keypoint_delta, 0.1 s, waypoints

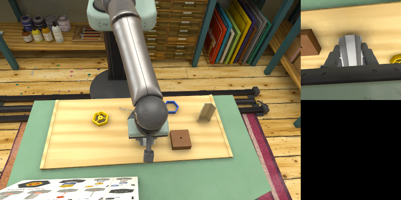R 19 614 335, -2 97 26, -100 1 -9, 48. Camera 1401, 4 78 62, 100 -5 0

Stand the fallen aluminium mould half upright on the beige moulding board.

R481465517490507469510506472
